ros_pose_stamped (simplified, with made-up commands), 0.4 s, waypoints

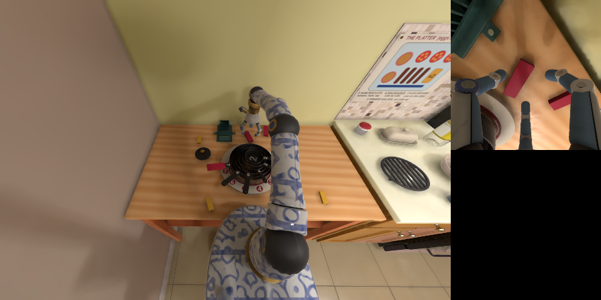R 695 -5 43, 1 0 -100, 27 -96 0, 74, tips 0 -45 147, 39 22 147, -39 22 146. Base. Head 0 52. Camera 16 151 706, 62 0 -78, 0 -100 0
pose: {position: {x: 0.6947, y: -0.0049, z: 0.0428}, orientation: {x: 0.991, y: 0.137, z: 0.003, w: 0.001}}
gripper: {position: 0.0742}
thumb: {thumb_x: 0.0000, thumb_y: -0.0452, thumb_z: 0.1470}
index: {index_x: 0.0390, index_y: 0.0225, index_z: 0.1466}
middle: {middle_x: -0.0393, middle_y: 0.0221, middle_z: 0.1463}
base: {forward: 0.0000, left: 0.0000, turn_left: 0.000}
head: {pan: -0.001, tilt: 0.901}

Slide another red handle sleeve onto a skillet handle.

pose: {position: {x: 0.6907, y: -0.0030, z: 0.0336}, orientation: {x: 0.989, y: 0.146, z: 0.003, w: 0.001}}
gripper: {position: 0.0556}
thumb: {thumb_x: 0.0000, thumb_y: -0.0332, thumb_z: 0.1470}
index: {index_x: 0.0290, index_y: 0.0165, index_z: 0.1466}
middle: {middle_x: -0.0293, middle_y: 0.0171, middle_z: 0.1463}
base: {forward: 0.0000, left: -0.0001, turn_left: 0.000}
